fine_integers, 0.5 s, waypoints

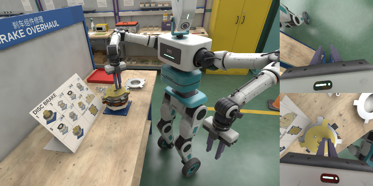R 470 -133 159, 0 0 -100, -100 4 0, 12. L 299 521 68, -1 1 -100, 0 100 1, 36. Base. Camera 792 773 707, -40 -74 -54, -86 50 -6
46970,-13251,15917,-21811,22599,33,1246,29895,52056,6824,-9,-31340,-85,3596,0,0,0

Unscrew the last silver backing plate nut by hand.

47025,-13210,15954,-27840,14577,34,28,29885,52045,6824,27,-31434,3,3596,-49,-15,4
